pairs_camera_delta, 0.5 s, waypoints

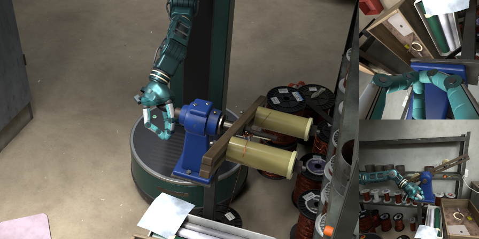R -39 46 1734, 20 98 3, 95 -20 22, 0, tips 0 -7 149, 6 3 150, -4 3 150. Camera 2075, 1 -74 -67

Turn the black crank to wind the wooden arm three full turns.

position x=-35 y=+54 z=-81 rotation rx=+0.3 ry=+0.0 rz=+0.0 grip=+2 thumb thumb_x=+0 thumb_y=-5 thumb_z=+1 index index_x=+1 index_y=+1 index_z=+0 middle middle_x=-1 middle_y=+1 middle_z=+0
